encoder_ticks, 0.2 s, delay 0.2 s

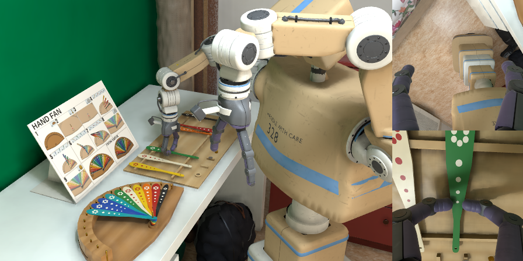R joints 92 100 -116 97 -64 -4 -133, 182 -604 740, 0 -1 -100, -76 -64 1, 12, tips 0 -15 129, 0 14 130. L joints 164 0 -144 83 -53 77 -108, 373 168 1168, 0 0 -100, 0 -100 0, 126, tips 0 75 146, 0 -74 147. Torso joints 436. Base. Camera 815 900 1678, -39 -80 -46, -90 44 0
3096,3183,727,3155,1320,2007,531,12,0,-15,129,0,14,130,3918,2047,409,2993,1446,2924,824,126,0,75,146,0,-74,147,436,0,0,2048

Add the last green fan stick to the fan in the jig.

3100,3186,743,3163,1300,2005,533,0,0,-12,129,0,10,128,3918,2047,409,2994,1446,2924,824,126,0,75,146,0,-74,147,436,0,0,2048
